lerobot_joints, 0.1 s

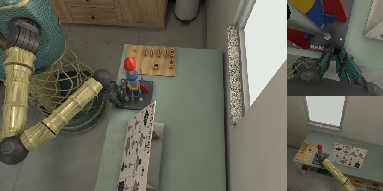R joints 127 99 46 138 -107 -86 63, 457 -468 39, 14 -6 -99, -37 -93 0, 17. Torso joints 596. Base. Camera 576 -1101 1236, 2 47 -88, 99 -16 -6
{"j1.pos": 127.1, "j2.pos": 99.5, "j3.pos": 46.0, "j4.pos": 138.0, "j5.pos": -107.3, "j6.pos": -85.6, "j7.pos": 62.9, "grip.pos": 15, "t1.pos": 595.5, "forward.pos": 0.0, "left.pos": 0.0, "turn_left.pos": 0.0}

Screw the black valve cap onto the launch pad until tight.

{"j1.pos": 127.3, "j2.pos": 96.5, "j3.pos": 44.7, "j4.pos": 137.9, "j5.pos": -107.6, "j6.pos": -86.6, "j7.pos": 83.0, "grip.pos": 11, "t1.pos": 595.4, "forward.pos": 0.0, "left.pos": 0.0, "turn_left.pos": 0.0}
